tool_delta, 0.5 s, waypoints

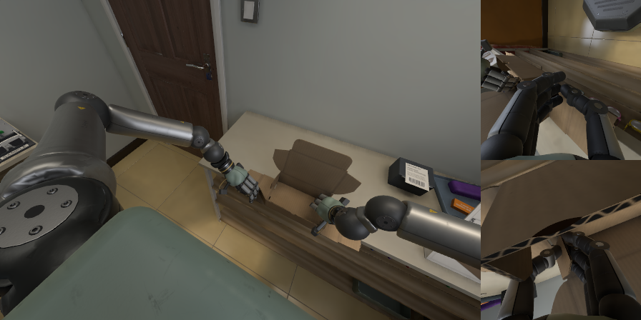R 313 618 288, 15 81 57, -76 -27 59, 0, tips 0 -6 141, 23 9 146, 0 7 147, -23 5 146. L 47 618 334, 61 71 -35, -62 71 34, 0, tips 0 8 144, 23 -2 146, 0 -6 147, -23 -2 146. Base. Head 30 50. Camera 1447, 0 77 64, 100 0 0

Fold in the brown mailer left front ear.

R506497509501501499500t500523486i500482492m500481491r500483492 L442465535500500500501t500497499i500500500m500503498r500500500 B500500500
